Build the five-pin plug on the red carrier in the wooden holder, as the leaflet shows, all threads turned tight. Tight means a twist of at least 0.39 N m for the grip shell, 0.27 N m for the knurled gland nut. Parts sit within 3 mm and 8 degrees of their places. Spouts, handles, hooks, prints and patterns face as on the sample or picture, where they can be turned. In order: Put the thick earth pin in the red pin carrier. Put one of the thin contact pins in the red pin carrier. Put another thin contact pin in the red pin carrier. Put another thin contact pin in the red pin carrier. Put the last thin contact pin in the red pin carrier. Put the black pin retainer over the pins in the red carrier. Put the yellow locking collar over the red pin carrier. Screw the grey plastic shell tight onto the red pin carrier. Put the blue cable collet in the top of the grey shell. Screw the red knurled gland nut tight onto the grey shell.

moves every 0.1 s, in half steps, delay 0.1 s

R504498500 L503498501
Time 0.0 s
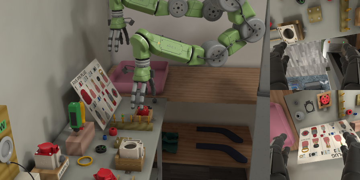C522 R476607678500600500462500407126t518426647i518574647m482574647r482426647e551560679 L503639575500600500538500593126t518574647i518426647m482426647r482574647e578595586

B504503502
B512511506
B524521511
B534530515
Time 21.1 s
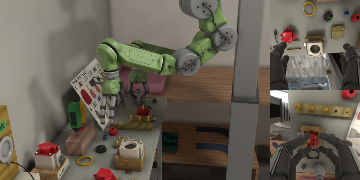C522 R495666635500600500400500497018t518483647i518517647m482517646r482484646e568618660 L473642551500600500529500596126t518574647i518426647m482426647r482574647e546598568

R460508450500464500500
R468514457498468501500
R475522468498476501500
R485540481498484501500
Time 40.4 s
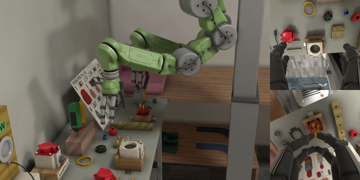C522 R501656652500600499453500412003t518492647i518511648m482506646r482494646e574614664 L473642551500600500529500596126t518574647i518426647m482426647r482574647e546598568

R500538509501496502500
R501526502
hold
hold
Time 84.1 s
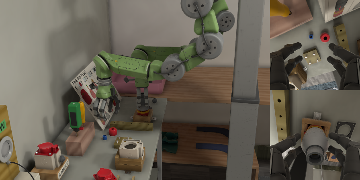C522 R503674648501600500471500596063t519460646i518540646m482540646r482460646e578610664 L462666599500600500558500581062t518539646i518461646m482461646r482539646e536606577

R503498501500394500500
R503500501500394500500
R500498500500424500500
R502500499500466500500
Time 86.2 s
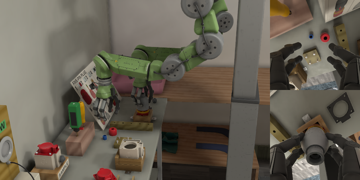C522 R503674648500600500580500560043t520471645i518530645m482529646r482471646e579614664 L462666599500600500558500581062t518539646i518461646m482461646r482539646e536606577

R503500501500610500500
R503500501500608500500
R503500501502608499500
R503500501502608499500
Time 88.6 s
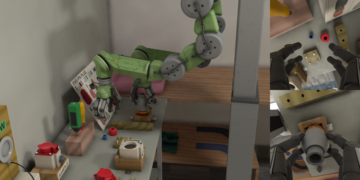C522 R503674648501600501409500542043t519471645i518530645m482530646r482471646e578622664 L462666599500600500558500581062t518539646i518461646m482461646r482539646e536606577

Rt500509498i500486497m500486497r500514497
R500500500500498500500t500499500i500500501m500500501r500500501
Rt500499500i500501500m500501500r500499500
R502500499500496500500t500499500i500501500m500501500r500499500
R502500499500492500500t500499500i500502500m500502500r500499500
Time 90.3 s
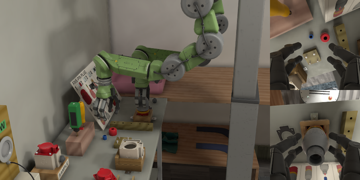C522 R503674648500600500507500400063t519461647i518540647m482539646r482460646e578619664 L462666599500600500558500581062t518539646i518461646m482461646r482539646e536606577

R502498499500392500500
R503500501500392500500
R503500501500394500500
R503500501500394500500
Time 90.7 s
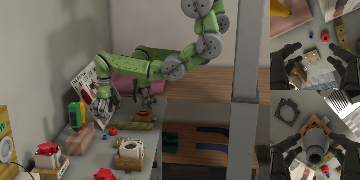C522 R503674648500600500569500428063t519461647i518540647m482539646r482460646e579618664 L462666599500600500558500581062t518539646i518461646m482461646r482539646e536606577

R500498500500392500500
R502498499500392500500
R502498499500394500500
R503498501500392500500
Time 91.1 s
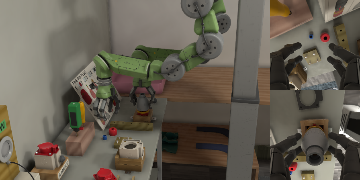C522 R503674648500600500600500499063t519461647i518540647m482539646r482460646e579616664 L462666599500600500558500581062t518539646i518461646m482461646r482539646e536606577

R503498501500392500500
R503500501500392500500
R502498499500394500500
R502498499500394500500
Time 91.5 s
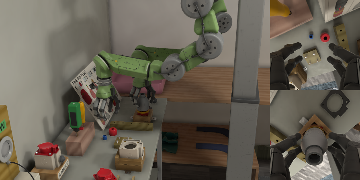C522 R503674648500600500571500571063t519461647i518540647m482539646r482460646e579614664 L462666599500600500558500581062t518539646i518461646m482461646r482539646e536606577

R502500499500392500500
R502500499499392498500
R503498501499394498500
R501498502498394501500
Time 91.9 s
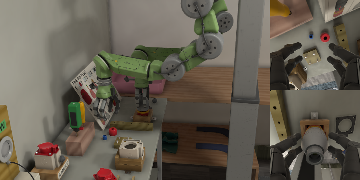C522 R503674648501600500499500600063t519461647i518540647m482539646r482460646e578612664 L462666599500600500558500581062t518539646i518461646m482461646r482539646e536606577

R502498499498392501500
R502498499500392500500
R503500501500400500500
R500500500500436500500
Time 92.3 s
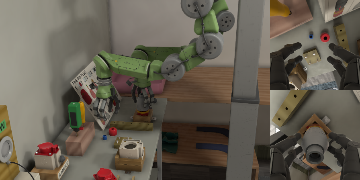C522 R503674648501600500429500570063t519461647i518540647m482539646r482460646e578610664 L462666599500600500558500581062t518539646i518461646m482461646r482539646e536606577

hold
R502498499
hold
Rt500503500i500497500m500497500r500503500
Rt500508500i500492500m500492500r500508500
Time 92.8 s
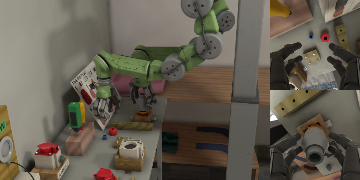C522 R503674648501600501422500563060t519462647i518539647m482538646r482461646e578610664 L462666599500600500558500581062t518539646i518461646m482461646r482539646e536606577

R503500501500502500500t500505500i500496500m500496500r500504500
R503500501500504500500t500510498i500485497m500485498r500515498
R503498501500514500500t500502500i500498500m500499500r500502500
R500498500500550500500t499500500m500496500r500504500
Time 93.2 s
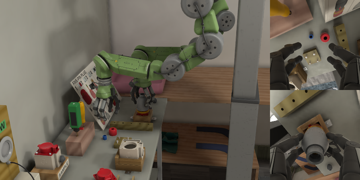C522 R504674648501600500425501566048t519468646i518533646m482531646r482469646e578610664 L462666599500600500558500581062t518539646i518461646m482461646r482539646e536606577

R500498500501588502500t500513497i500481495m500483496r500517496
R502500499501606502500t500528491i500461485m500463486r500537486
R502500499500610500500t500539483i500449473m500451474r500550474
R502498499500610500500
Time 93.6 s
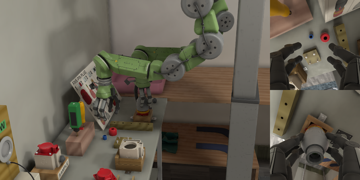C522 R504674648501600500487500599045t519470646i518531646m482529646r482471646e578612664 L462666599500600500558500581062t518539646i518461646m482461646r482539646e536606577

R500498500501610502500t499536484m500453475r500547475
R500500500501610502500t499534485i500452475m500454476r500545476
R501500502501610502500i500453476m500455477r500544477
R501498502500610500500t499533486i500453477m500455478r500544478
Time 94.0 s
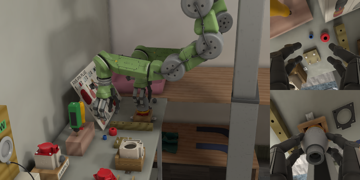C522 R503675648500600500563500577044t519470646i518531646m482529646r482472646e579614664 L462666599500600500558500581062t518539646i518461646m482461646r482539646e536606577

R503498501500610500500
R503500501501610502500
R503500501503610501500
R503500501502610499500
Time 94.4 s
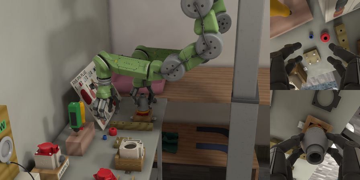C522 R503675648500600500600500497044t519470646i518531646m482529646r482472646e579616664 L462666599500600500558500581062t518539646i518461646m482461646r482539646e536606577

R503500501500610500500
R503500501500610500500
R503500503500610500500
R503500501502610499500
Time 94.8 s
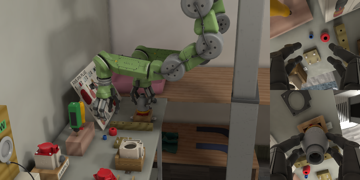C522 R503675648500600500566500425044t519470646i518531646m482529646r482472646e579618664 L462666599500600500558500581062t518539646i518461646m482461646r482539646e536606577

R503500501502612499500
R504500500500610500500
R504500500500610500500
R504500500502610499500
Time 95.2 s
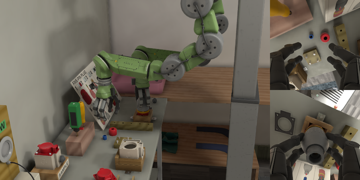C522 R503675648500600500501500400044t519470646i518531646m482529646r482472646e578620664 L462666599500600500558500581062t518539646i518461646m482461646r482539646e536606577

R504500500502610499500
R504500498500610500500
R504500498500606500500m500456478r500543479
R504500498500584500500
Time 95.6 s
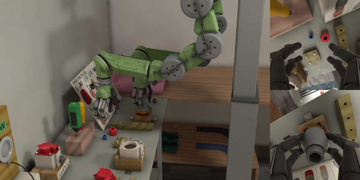C522 R503675648500600501428500430044t519470646i518531646m482529646r482472646e578621664 L462666599500600500558500581062t518539646i518461646m482461646r482539646e536606577

R504500498500558500500
R503500501500546500500
R503500501499544498500
R502500499499544498500
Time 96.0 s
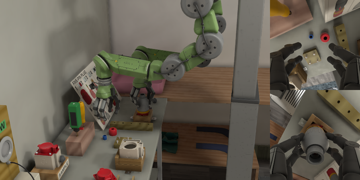C522 R503675648500600500406501467044t519470646i518531646m482529646r482472646e578621664 L462666599500600500558500581062t518539646i518461646m482461646r482539646e536606577

R502500499500544500500
R504500498500544500500
R502500499500542500500
R502500499500542500500
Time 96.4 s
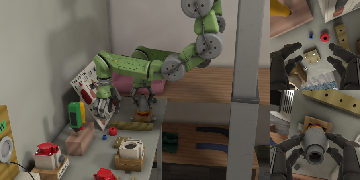C522 R503675648500600500400500499044t519470646i518531646m482529646r482472646e578622664 L462666600500600500558500581062t518539646i518461646m482461646r482539646e536606577

R502500499500544500500
R502500499500544500500
R502500499500544500500
R502500499500544500500
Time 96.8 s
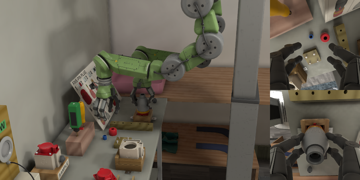C522 R503675648500600501404500527044t519470646i518531646m482529646r482472646e578622664 L462666599500600500558500581062t518539646i518461646m482461646r482539646e536606577

R502500499500540500500
R500500500500526500500
hold
hold
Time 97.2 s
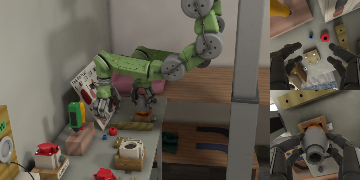C522 R503675648500600501411500546044t519470646i518531646m482529646r482472646e578622664 L462666599500600500558500581062t518539646i518461646m482461646r482539646e536606577

hold
R502500499500498500500t499517495i500474492m500475492r500524492
Rt500499500i500499500m500499500r500501500
R502498499499498498500i500501500m500501500r500499500
R502500499499496498500t500499500i500501500m500501500r500499500
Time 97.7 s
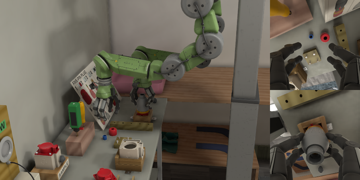C522 R503675648500600501411500545047t519469646i518532646m482530646r482470646e578622664 L462666599500600500558500581062t518539646i518461646m482461646r482539646e536606577

R502500499500492500500t500499500i500501500m500501500r500499500
R502500499500482500500t500498500i500502500m500502500r500499500
R502500499500446500500t500492500i500507500m500508500r500492500
R502498499500408500500t499492500i500507500m500509500r500490500
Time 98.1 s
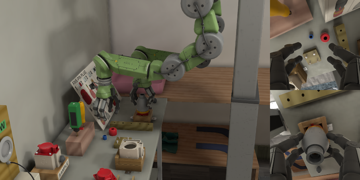C522 R503675648501600501406501534052t519467646i518535646m482533646r482468646e577622664 L462666599500600500558500581062t518539646i518461646m482461646r482539646e536606577

R503498501500390500500t499495500i500504500r500493500
R503498501500388500500m500503500
R503500501500388500500
R502498499500388500500
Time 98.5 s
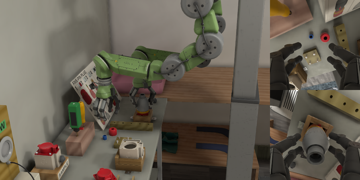C522 R503675648500600501415501448063t518460646i518540646m482540646r482460646e578621664 L462666599500600500558500581062t518539646i518461646m482461646r482539646e536606577

R500498500499388498500
R503500501499386498500
R503498501500388500500
R502498499500388500500
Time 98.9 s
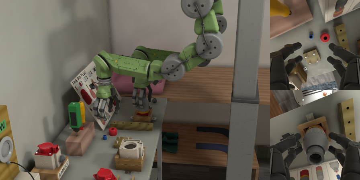C522 R503675648500600501482501402063t518460646i518540646m482540646r482460646e578620664 L462666599500600500558500581062t518539646i518461646m482461646r482539646e536606577

R502500499500388500500
R502500499498388501500
R503498501500388500500
R503498501500388500500
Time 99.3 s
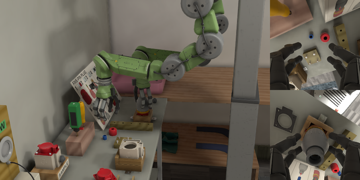C522 R503675648500600500552500414063t518460646i518540646m482540646r482460646e579619664 L462666599500600500558500581062t518539646i518461646m482461646r482539646e536606577

R500498500500386500500
R500498500500386500500
R502500499500388500500
R502500499500388500500
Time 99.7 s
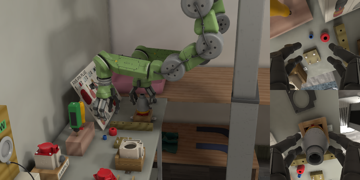C522 R503675648500600500600500491063t518460646i518540646m482540646r482460646e579617664 L462666599500600500558500581062t518539646i518461646m482461646r482539646e536606577

R503498501500388500500
R503498501500388500500
R503498501500388500500
R502500499500386500500
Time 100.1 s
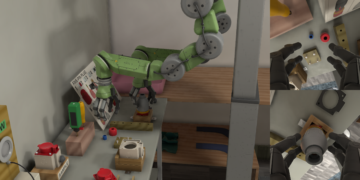C522 R503675648500600500580500560063t518460646i518540646m482540646r482460646e578616664 L462666599500600500558500581062t518539646i518461646m482461646r482539646e536606577

R502498499500386500500
R502498499500388500500
R503500501499388498500
R503500501499388498500
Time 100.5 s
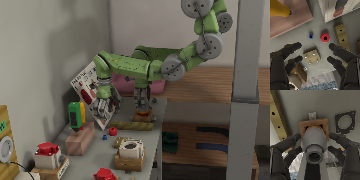C522 R503675648501600500499500600063t518460646i518540646m482540646r482460646e578614664 L462666599500600500558500581062t518539646i518461646m482461646r482539646e536606577

R500498500498388501500
R502498499498396501500
R503498501500434500500
R502498499500474500500
